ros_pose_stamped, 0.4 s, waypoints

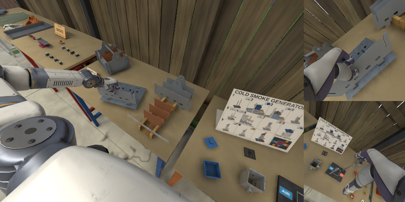R 363 -467 508, 0 0 -100, 100 0 0, 96, tips 15 -12 123, 21 106 124, 4 106 125, -13 107 122, -28 104 102. L 459 550 134, 8 -1 -100, -100 -3 -8, 0, tips 15 -40 124, 20 -55 125, 4 -52 125, -13 -48 122, -27 -49 109. Head 33 50. Camera 115 43 716, 54 35 -77, 54 -84 0
right_pose: {position: {x: 0.3634, y: -0.4671, z: 0.5077}, orientation: {x: 0.707, y: 0.707, z: 0.000, w: 0.000}}
right_gripper: {position: 0.0960}
right_thumb: {thumb_x: 0.0149, thumb_y: -0.0120, thumb_z: 0.1231}
right_index: {index_x: 0.0211, index_y: 0.1056, index_z: 0.1242}
right_middle: {middle_x: 0.0039, middle_y: 0.1063, middle_z: 0.1253}
right_ring: {ring_x: -0.0126, ring_y: 0.1067, ring_z: 0.1216}
right_little: {little_x: -0.0281, little_y: 0.1044, little_z: 0.1022}
left_pose: {position: {x: 0.4591, y: 0.5496, z: 0.1339}, orientation: {x: -0.716, y: 0.697, z: -0.031, w: 0.023}}
left_gripper: {position: 0.0000}
left_thumb: {thumb_x: 0.0150, thumb_y: -0.0402, thumb_z: 0.1239}
left_index: {index_x: 0.0203, index_y: -0.0546, index_z: 0.1251}
left_middle: {middle_x: 0.0041, middle_y: -0.0516, middle_z: 0.1254}
left_ring: {ring_x: -0.0126, ring_y: -0.0483, ring_z: 0.1220}
left_little: {little_x: -0.0275, little_y: -0.0492, little_z: 0.1088}
head: {pan: 0.574, tilt: 0.873}

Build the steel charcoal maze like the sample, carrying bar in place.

right_pose: {position: {x: 0.3623, y: -0.4682, z: 0.5076}, orientation: {x: 0.708, y: 0.706, z: 0.000, w: 0.000}}
left_pose: {position: {x: 0.4579, y: 0.5490, z: 0.1267}, orientation: {x: -0.714, y: 0.699, z: -0.033, w: 0.023}}
left_thumb: {thumb_x: 0.0135, thumb_y: -0.0562, thumb_z: 0.1170}
left_index: {index_x: 0.0199, index_y: -0.0446, index_z: 0.1211}
left_middle: {middle_x: 0.0046, middle_y: -0.0471, middle_z: 0.1232}
left_ring: {ring_x: -0.0120, ring_y: -0.0458, ring_z: 0.1208}
left_little: {little_x: -0.0280, little_y: -0.0497, little_z: 0.1096}
